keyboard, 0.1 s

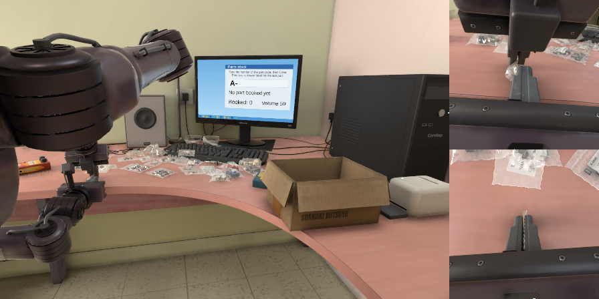R -428 303 778, -16 84 52, 95 0 30, 2. L -408 309 737, -16 3 99, 99 -1 16, 0. Camera 321, 0 26 96, 100 -1 0

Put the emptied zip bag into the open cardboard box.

R> x2
